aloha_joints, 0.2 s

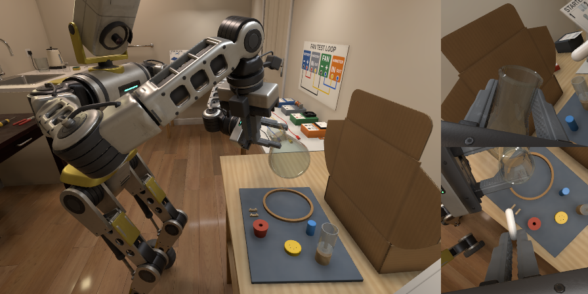R joints 89 38 -59 82 -87 104 -23, 517 -182 279, 11 28 -95, 93 -38 -1, 8. L joints 90 10 -105 96 -7 -66 -118, 580 -93 243, 94 -35 -3, -27 -67 -69, 42. Torso joints 376. Camera 555 -665 489, -20 87 -45, 98 22 -2
[1.570, 0.177, -1.836, 1.675, -0.120, -1.152, -2.058, 0.38, 1.557, 0.670, -1.037, 1.430, -1.524, 1.811, -0.395, 0.07, 0.376]

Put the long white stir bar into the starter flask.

[1.616, 0.155, -1.886, 1.703, -0.105, -1.199, -2.164, 0.31, 1.557, 0.671, -1.036, 1.432, -1.524, 1.811, -0.394, 0.05, 0.377]
